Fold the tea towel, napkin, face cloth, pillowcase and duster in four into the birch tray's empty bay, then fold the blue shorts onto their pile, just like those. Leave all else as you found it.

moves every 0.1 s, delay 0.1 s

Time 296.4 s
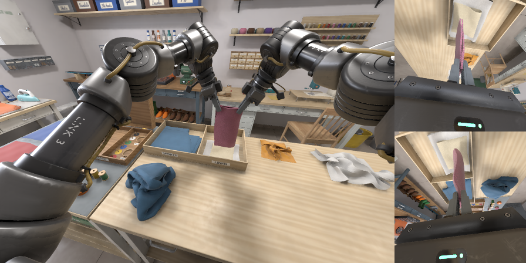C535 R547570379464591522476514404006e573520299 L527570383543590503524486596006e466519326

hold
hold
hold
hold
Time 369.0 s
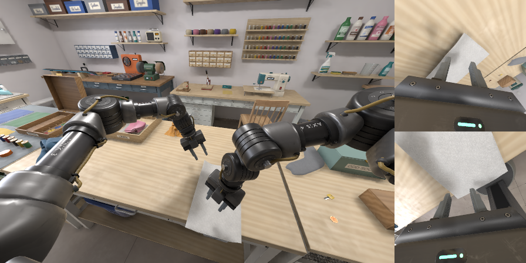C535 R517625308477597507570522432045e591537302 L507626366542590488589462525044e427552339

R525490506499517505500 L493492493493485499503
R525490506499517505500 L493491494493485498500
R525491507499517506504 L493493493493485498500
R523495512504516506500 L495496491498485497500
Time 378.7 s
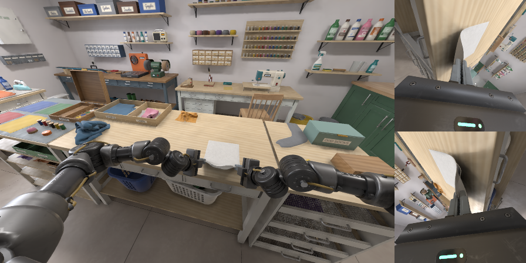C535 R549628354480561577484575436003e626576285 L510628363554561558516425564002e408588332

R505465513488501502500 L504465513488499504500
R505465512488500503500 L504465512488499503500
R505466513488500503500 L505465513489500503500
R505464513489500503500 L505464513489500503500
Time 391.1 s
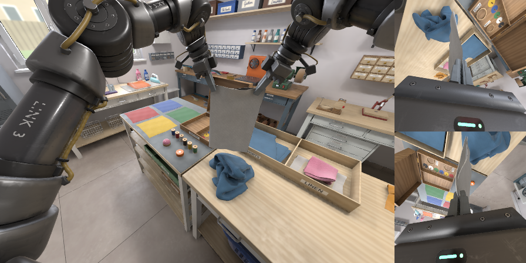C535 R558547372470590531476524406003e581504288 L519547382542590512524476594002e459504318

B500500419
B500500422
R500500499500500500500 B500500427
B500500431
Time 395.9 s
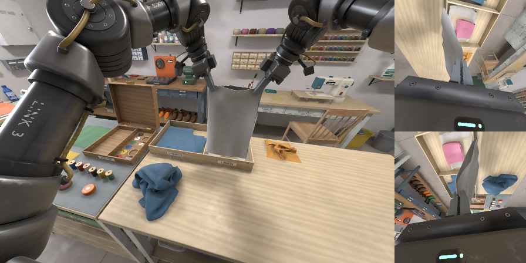C535 R557547372469590531476524406003e580505289 L518547382542590513524476594002e458504319

hold
hold
hold
hold
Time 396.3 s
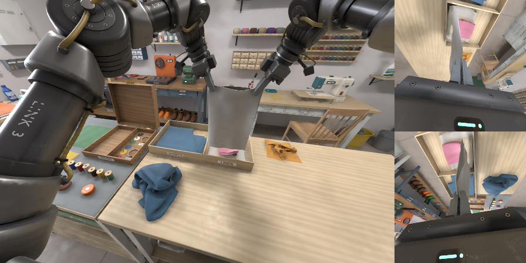C535 R557548372469590531476524406003e579505289 L518547382542590512524476594002e458504318

hold
hold
hold
hold
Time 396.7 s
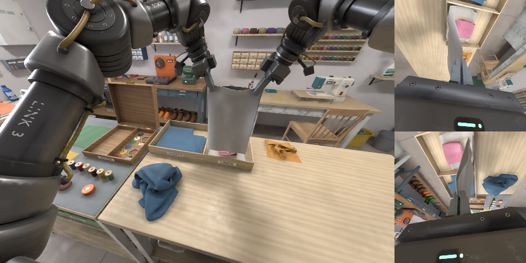C535 R557548372469590531476524406003e579505288 L518547382542590512524476594002e458504318

hold
hold
hold
hold
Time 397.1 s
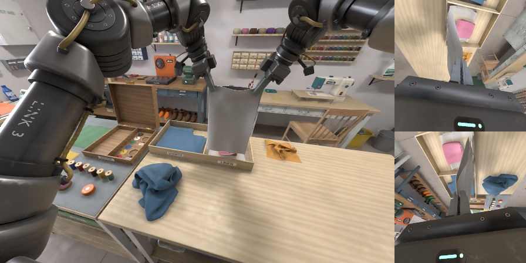C535 R557548372469590531476524406003e579505289 L518547382542590512524476594002e458504318

hold
hold
hold
hold
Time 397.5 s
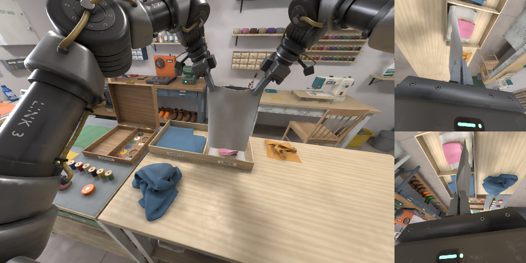C535 R557548372469590531476524406003e579505288 L518547382542590512524476594002e458504318

hold
hold
hold
hold
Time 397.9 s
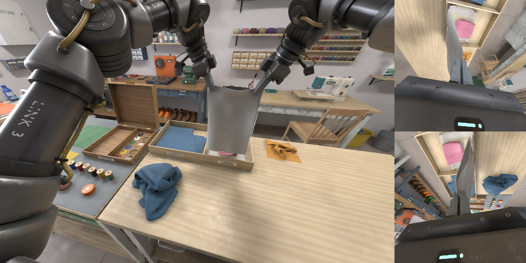C535 R557548372469590531476524406003e579505288 L518547382542590512524476594002e458504318

hold
hold
hold
hold
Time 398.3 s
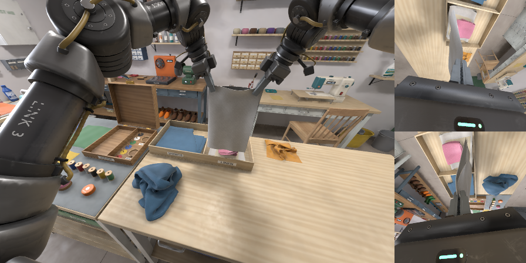C535 R557548372469590531476524406003e579505288 L518547382542590512524476594002e458504318

hold
L500500500
R503501500 L502501500
R505502500 L504502500499500500500
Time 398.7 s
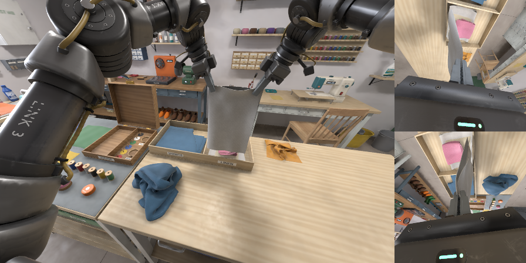C535 R557548372469590531476524406003e579505288 L518547382542590512524476594002e458504318

R506503501499500500500 L505503500
R506503501 L506504501
R506503501499500500500 L505504501
R505503500 L504503501499499501500
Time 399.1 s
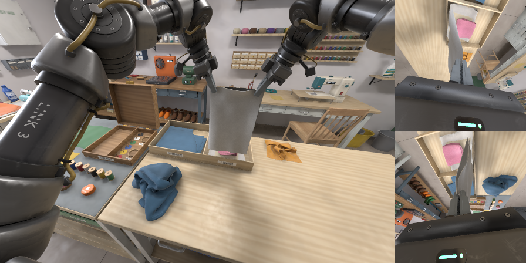C535 R559549373469590530476523406003e579506289 L520549382542590511524477594002e460505318

R506503500 L504502500
R507503500499500501500 L505503500
R508503501 L506503501
R506503501499500500500 L504504501499500500500
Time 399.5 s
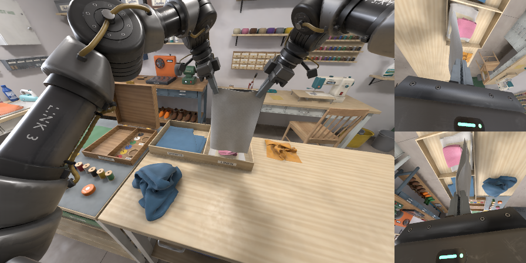C535 R561550373468590529476522405003e581506289 L522550382541590511524478595002e464507318

L502502501
hold
hold
hold
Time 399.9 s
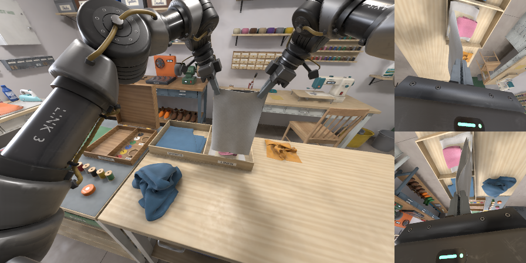C535 R563551373468590528477522405003e581507290 L524551383542590510523479595002e466508318

hold
hold
hold
hold
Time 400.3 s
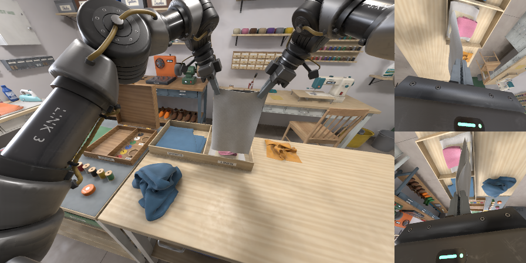C535 R563551373468590528477522405003e581507290 L524551383542590510523479595002e466508318

hold
hold
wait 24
R501507500499500500500 L499507500
R501514501 L500515501499500501500
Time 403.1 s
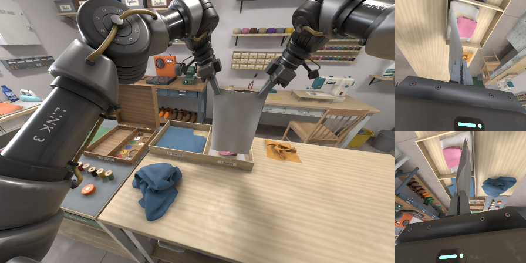C535 R563551373468590528477522405003e581507290 L523551383542590510523479595002e466508318

R501519503498500500500 L500519502
R502519503 L500519503498500501500
R501519502498500500500 L500519502
R501518501 L499519502499500501500
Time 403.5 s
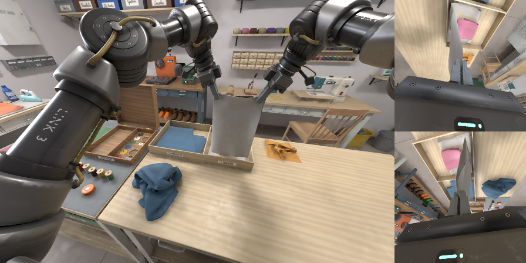C535 R563557374468591526477520405003e583510291 L524557383541591509524480595002e464511321

R501517501499500500500 L499518502499500501500
R501518502499500500500 L500518502
R502516502 L500516502
R501514502 L500514502
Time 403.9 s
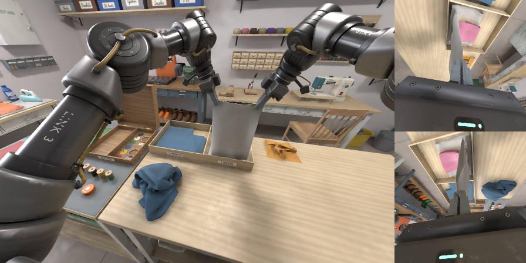C535 R563564375467591525477518404003e586514293 L524565384540591507524482595002e463514324

R501511501 L499511502
R501510501 L499510501
R502509504501501499500 L500509504501499500500
R503507507502501499500 L501507507502499500500
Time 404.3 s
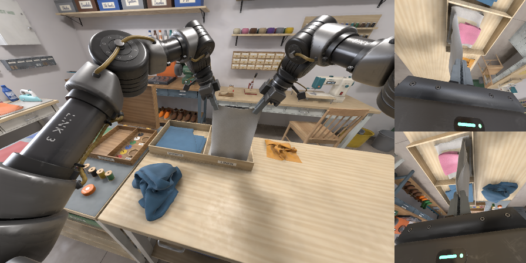C535 R564570376467591525477518404003e588517294 L524570385540591507524482595002e461517326

R503506510503500499500 L502506510503500500500
R503506511504500499500 L502506511504500500500
R504506514507500498500 L503507515507500499500
R505506518510500497500 L504507518510500498500
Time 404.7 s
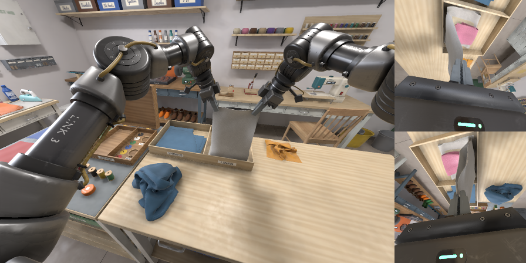C535 R564573379468590528477521405003e589519295 L525573388541591510523479595002e462519327

R505506521511500497500 L504507521512500497500
R505507522511501497500 L504506522512500497500
R505508521511501497500 L504507521511500497500
R505508520511500497500 L504508520511499498500
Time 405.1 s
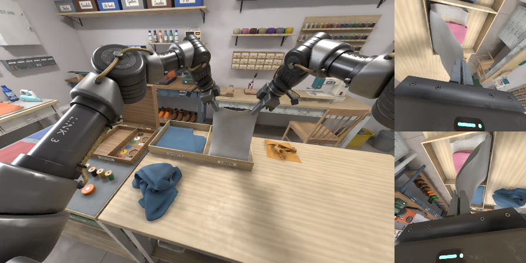C535 R566576387471587540478534409003e593523296 L527576396544587523523465591002e457523330

R506508518511500498500 L504509519510499498500
R505509518511500498500 L504509518510500498500
R505509518511501497500 L504508519511500498500
R505509519510500497500 L503509519511500498500
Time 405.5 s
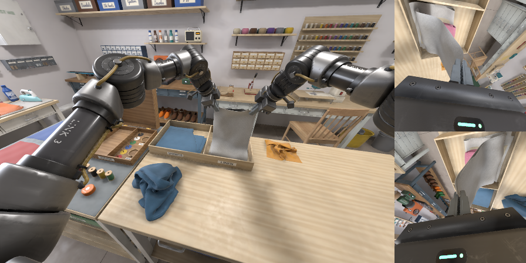C535 R568579394474581552479547414003e598527296 L529579404547582534521452585002e455527332

R504509518510500498500 L503510518510500498500
R504511516509500498500 L503512516508500498500
R504512515508501498500 L503512516508499498500
R505512515508500498500 L503512516508499498500
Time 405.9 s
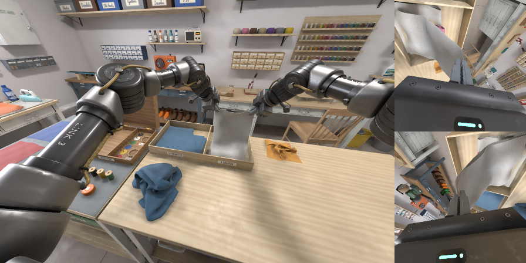C535 R570583401476575562481559421003e601533297 L530584410549575544520441579002e453532334

R504512516508500498500 L503512516508500498500
R504513515508500498500 L502513515508500498500
R503513513506501498500 L502513513506500499500
R503514509505501499500 L502514509505500499500
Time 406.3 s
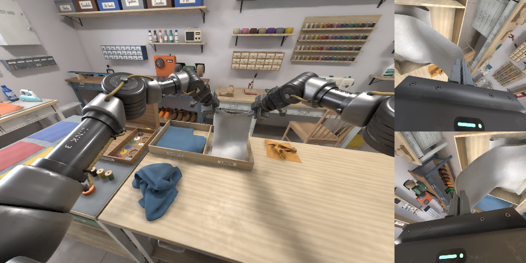C535 R571589407478569569483567428003e601539298 L532589417551569551518433572002e452538336

R502513508504500499500 L502513508504500499500
R502514507504500499500 L501514507504500499500
R502513508504500499500 L501513508504499500500
R502513507503500499500 L501513508503499500500
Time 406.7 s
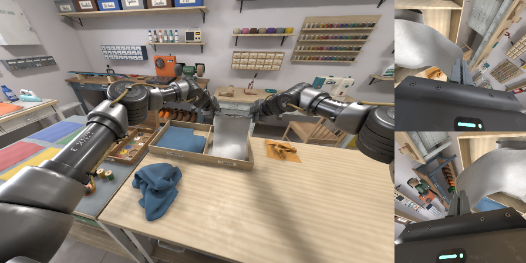C535 R572594411479565573483571432003e602544299 L533594420552565555517429568002e452543338

R502508504 L501508505
R501503502 L500503502501500500500
hold
hold
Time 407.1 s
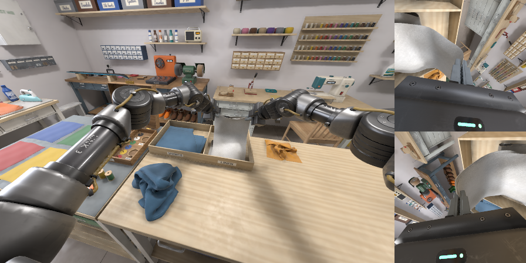C535 R573598413479564574484573433003e601547300 L533598422552564557516427567002e453546338

R500499499
hold
hold
hold
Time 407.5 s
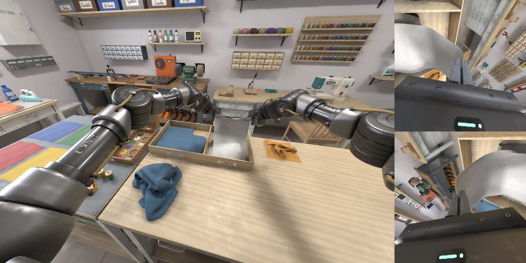C535 R573598413479564574484573433003e601547300 L533598422552564557516427566002e454546338

hold
hold
R500508497e504500498 L499507497e497500500
R499516494 L498515494e492503501
R499521492 L498521492e490508502
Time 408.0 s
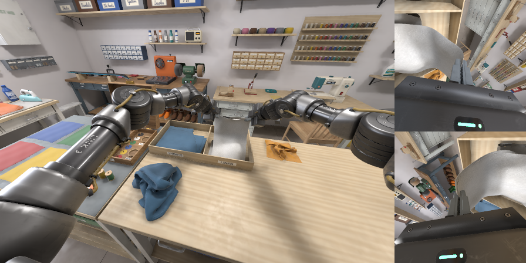C535 R573600412480564574484573433003e602547300 L533600422552564557517427566002e453546338

R498520492 L498521492e491509502
R498518491499501500500 L497519491499500500500e492506502
R498516489498500500500 L497516490498500500500e492504501
R498515488497500500500 L497515488497500501500
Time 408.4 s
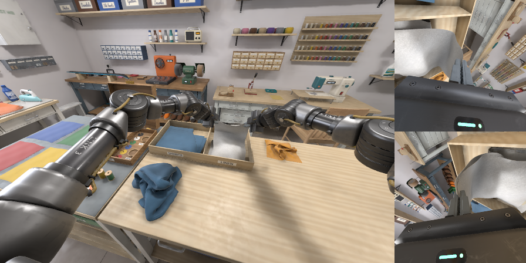C535 R572608409480564574483572433003e605550299 L532608418552564556516428567002e450549339

R498515488497500501500 L497515488497500501500
R498515489497500501500 L497515489497500501500
R498515488497500501500 L496516488496500501500
R497515487495500501500 L496515487495500502500
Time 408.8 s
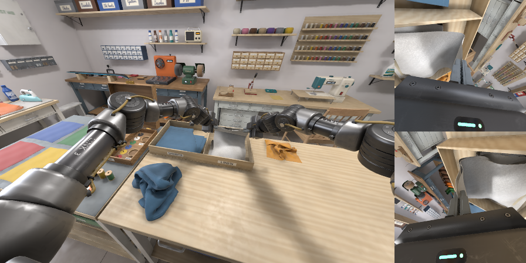C535 R571614404479567571483569430003e607552298 L531614414552567553517431570002e447551339

R497515485493501501500 L496514486494499502500
R497515484492501501500 L496514485493499502500
R497515484493500501500 L496515484492500502500
R497515485493500501500 L496515485492500502500
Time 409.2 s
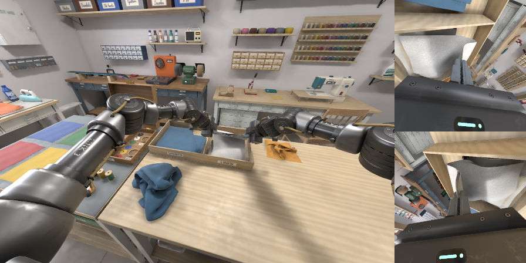C535 R569620399478572565481562424003e609554298 L530620408550572548518437576002e446552340

R497515485492500502500 L496515485493500502500
R497514486492500502500 L496514486493500502500
R498512488493500501500 L496513488493500502500
R498512489493500501500 L497512489493500502500
